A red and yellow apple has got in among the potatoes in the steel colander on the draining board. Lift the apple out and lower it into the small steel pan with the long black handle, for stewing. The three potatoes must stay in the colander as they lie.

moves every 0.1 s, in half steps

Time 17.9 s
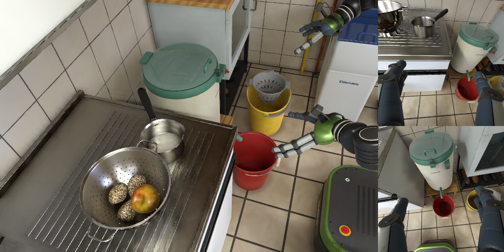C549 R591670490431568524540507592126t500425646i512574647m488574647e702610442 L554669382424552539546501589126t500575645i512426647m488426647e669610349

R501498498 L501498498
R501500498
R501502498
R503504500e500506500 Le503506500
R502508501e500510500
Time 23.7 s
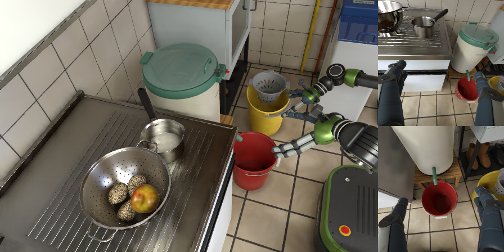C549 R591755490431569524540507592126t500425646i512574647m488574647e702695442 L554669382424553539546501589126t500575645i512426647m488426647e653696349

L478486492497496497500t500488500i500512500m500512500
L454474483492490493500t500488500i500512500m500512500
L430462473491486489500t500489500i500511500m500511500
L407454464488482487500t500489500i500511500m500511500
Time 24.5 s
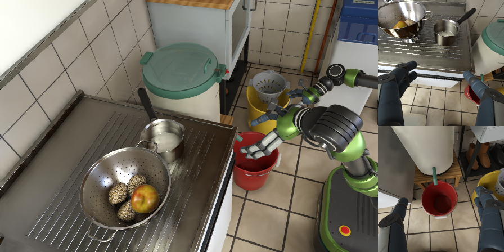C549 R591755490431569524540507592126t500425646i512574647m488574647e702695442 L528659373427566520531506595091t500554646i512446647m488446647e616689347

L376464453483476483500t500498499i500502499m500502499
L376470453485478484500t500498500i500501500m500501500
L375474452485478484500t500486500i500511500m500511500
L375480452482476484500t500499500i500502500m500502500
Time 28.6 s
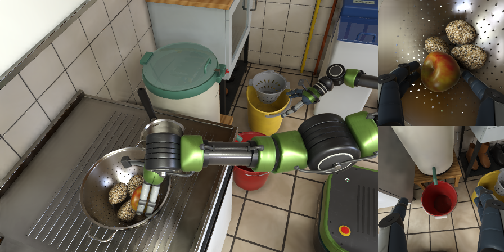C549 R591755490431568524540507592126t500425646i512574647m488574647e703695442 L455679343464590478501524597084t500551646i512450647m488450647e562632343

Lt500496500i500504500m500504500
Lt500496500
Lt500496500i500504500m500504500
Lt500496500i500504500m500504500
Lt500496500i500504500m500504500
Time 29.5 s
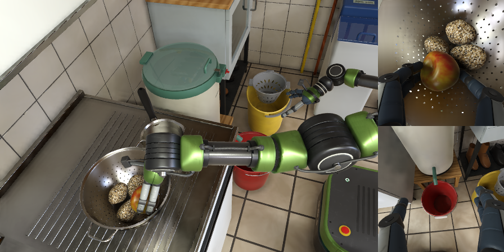C549 R591755490431569524540507592126t500425646i512574647m488574647e703695442 L455679343464590478501524597067t500543646i512458647m488459647e562632343

Lt500497499i500501499m500501499
L503496503t500490499i500503499m500503499
Lt500484498i500509499m500507499
Lt500485498i500510499m500509499
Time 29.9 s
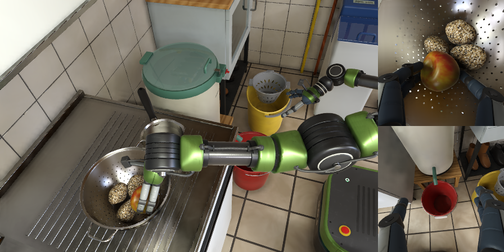C549 R591755490431569524540507592126t500425646i512574647m488574647e703695442 L455679344464591478501524597065t500541645i512459646m488460647e562632344

Lt500486498i500512499m500512499
Li500513499
hold
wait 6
L504488501
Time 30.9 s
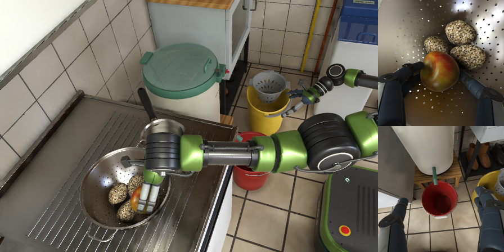C549 R591755490431569524540507592126t500425646i512574647m488574647e703695442 L455679344464591478501524597063t500541645i512459646m488460647e562632344

L504474501
L504452501
L503428503500500500500
L503404505503496500500
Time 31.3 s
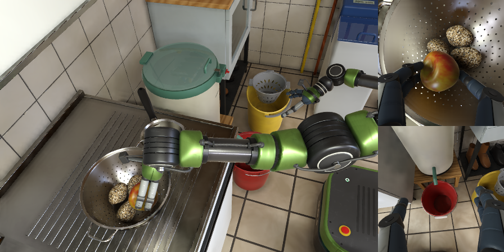C549 R591755490431569524540507592126t500425646i512574647m488574647e703695442 L455673344464591478501524597063t500541645i512459646m488460647e561630344

L504386511506492500500
L507376525510484501500
L510376543514478502500
L511392573516474503500
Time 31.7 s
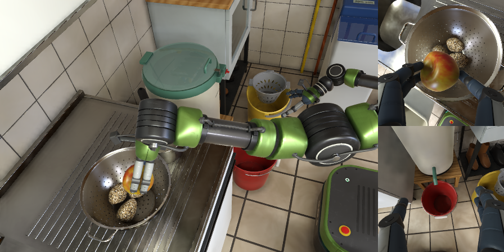C549 R591755490431568524540507592126t500425646i512574647m488574647e703695442 L456654347465591480493519598063t500541645i512459646m488460647e559624345

L512414598516472503500
L514446618517472505500
L516474631519472503500
L517502635519472503500
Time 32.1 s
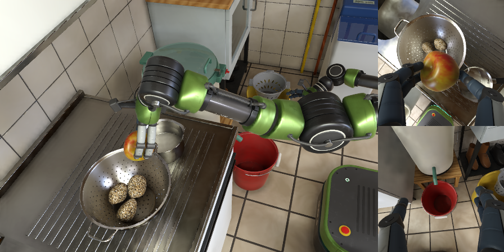C549 R591755490431569524540507592126t500425646i512574647m488574647e703695442 L457644365466593483477509597063t500541645i512459646m488460647e560624353

L516522634519472503500
L515544625519472503500
L515560617517472505500
L513568594516474503500
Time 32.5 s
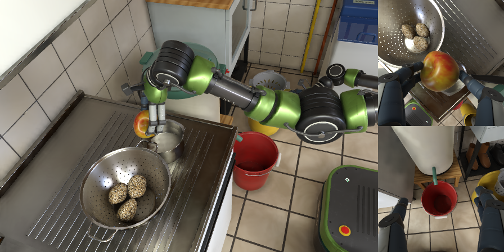C549 R591755490431569524540507592126t500425646i512574647m488574647e703695442 L459650386467594488461499592063t500541645i512459646m488460647e563632363

L511570573513478503500
L507556546511484502500
L506542527507490501500
L504522511504494501500
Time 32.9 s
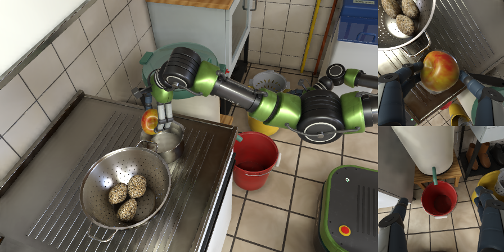C549 R591755490431569524540507592126t500425646i512574647m488574647e703695442 L460660396468594490452492587063t500541645i512459646m488460647e566638368

hold
hold
L503498500
hold
hold
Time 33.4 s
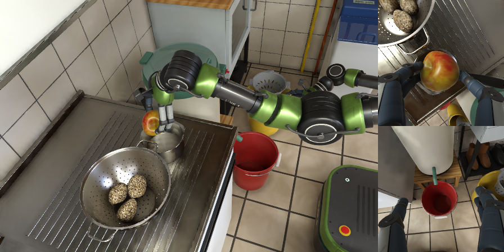C549 R591755490431569524540507592126t500425646i512574647m488574647e703695442 L460662397468594491451492587063t500541645i512459646m488460647e567639368

L503508500
L503524500
L503552500
L503574500500500503500
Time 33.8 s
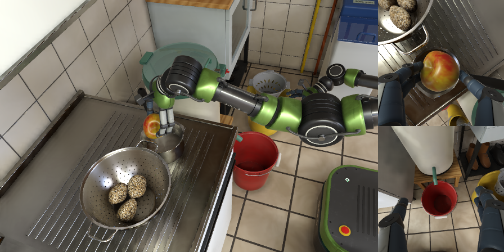C549 R591755490431569524540507592126t500425646i512574647m488574647e703695442 L460668397468594491451492587063t500541645i512459646m488460647e567641368

L503586500
L503582500
L503564500
L503546500
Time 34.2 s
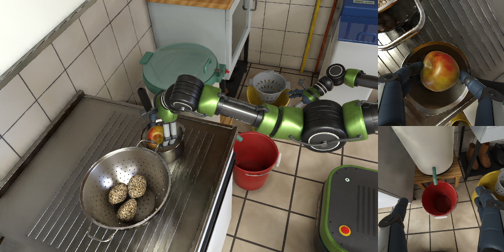C549 R591755490431569524540507592126t500425646i512574647m488574647e703695442 L460680397467594491451491587063t500541645i512459646m488460647e570646367

L503530500
L504522498
L503512500
hold
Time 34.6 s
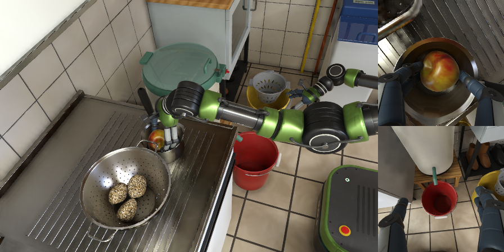C549 R591755490431569524540507592126t500425646i512574647m488574647e703695442 L460685397467594491451491587063t500540645i512459646m488460647e571648367

L503498500
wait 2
Lt500493500i500506500m500506500
L503494500t500499500i500501500m500501500
L503488500t500502500i500499500m500499500
L503480500i500498500m500498500
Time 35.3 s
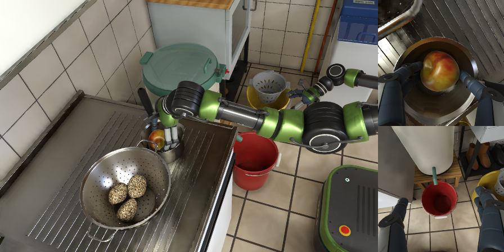C549 R591755490431569524540507592126t500425646i512574647m488574647e703695442 L460685397467594491451491587066t500542645i512458647m488459647e571648367

L503464500i500499500m500499500
L503450500
L506436500498500506500i500501500
L510426498495500512500
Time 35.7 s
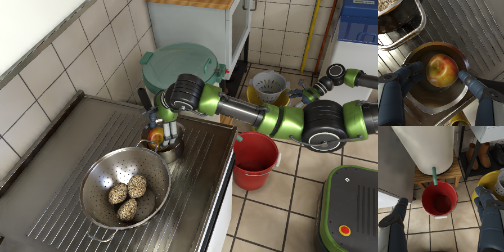C549 R591755490431568524540507592126t500425646i512574647m488574647e703695442 L460679397466594491451491587068t500543645i512457647m488458647e570647367

L520412496493500520500
L529400494492498527500
L539402492493500529500
L543416490493500526500
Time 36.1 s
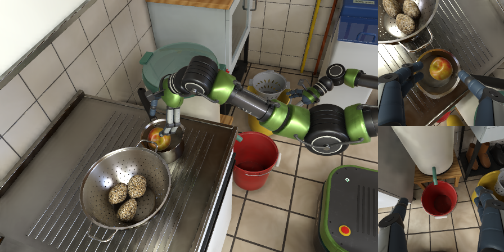C549 R591755490431569524540507592126t500425646i512574647m488574647e703695442 L464662396453588487452487587067t500543645i512458647m488458647e574653368

L538438490496500520500
L529458494495500514500
hold
L510490498
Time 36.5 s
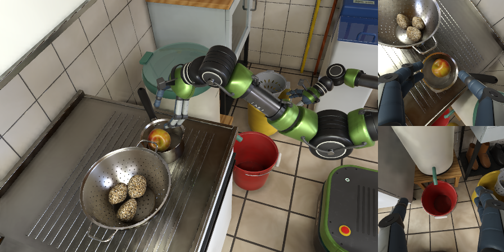C549 R591755490431568524540507592126t500425646i512574647m488574647e703695442 L469654395445582485454485587067t500543645i512458647m488458647e578657369

hold
hold
hold
hold
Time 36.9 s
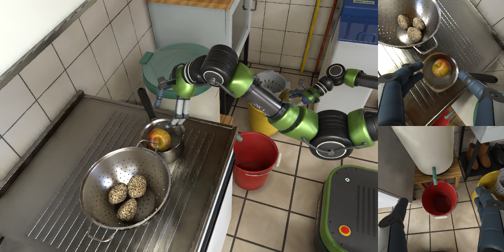C549 R591755490431568524540507592126t500425646i512574647m488574647e703695442 L469654395445582485454485587067t500543645i512458647m488458647e578658369

hold
hold
hold
hold
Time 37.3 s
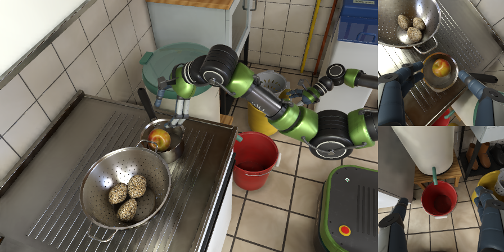C549 R591755490431568524540507592126t500425646i512574647m488574647e703695442 L469653395445582485454485587067t500543645i512458647m488458647e578658369

done
